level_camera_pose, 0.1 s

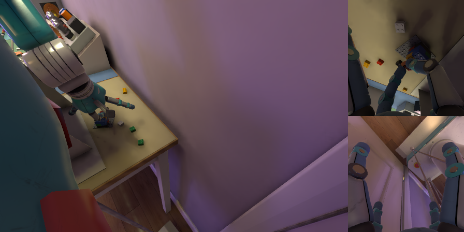R 185 516 -212, -1 100 -1, -68 0 73, 126, tips 0 -73 123, 72 0 123, 0 72 123, -72 0 123. L -225 323 345, -5 92 39, 12 39 -91, 4, tips 0 9 123, 94 0 111, 0 -9 123, -90 0 114. Base. Head 47 45. Camera 1186, 0 71 71, 100 0 0
R546629197499600499432500573126t500500500i500500500m500500500r500500500 L444581336495592539512539409004t500500500i500500500m500500500r500500500 B500500500 E500500

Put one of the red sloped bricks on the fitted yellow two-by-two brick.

L443582336494592539512539409002t500499500m500502499r497500496
